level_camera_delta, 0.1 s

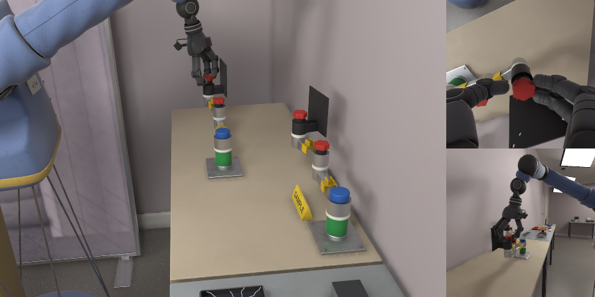R -71 504 1585, 21 98 1, 31 -8 95, 38, tips 0 -30 158, 15 29 159, -15 32 160. Base. Camera 712, -1 44 90, 100 3 0

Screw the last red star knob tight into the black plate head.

R501500500494471500501t500499500i500500500m500500500 B500500500
